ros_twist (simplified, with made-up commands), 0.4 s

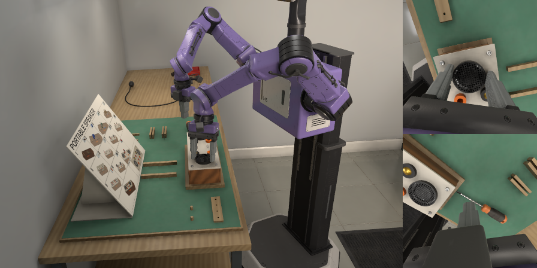R 438 -179 153, 0 0 -100, 50 -86 0, 0. L 476 99 110, 11 13 -98, 74 -67 0, 58. Base. Camera 871 1084 732, -33 -83 -45, -92 39 -4

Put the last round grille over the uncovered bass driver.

right_twist: {linear: {x: 0.000, y: 0.000, z: 0.000}, angular: {x: 0.00, y: 0.00, z: 0.00}}
right_gripper: {position: 0.000}
left_twist: {linear: {x: 0.000, y: 0.000, z: 0.000}, angular: {x: 0.00, y: 0.00, z: 0.00}}
left_gripper: {position: 0.073}
cmd_vel: {linear: {x: 0.000, y: 0.000}, angular: {z: 0.000}}
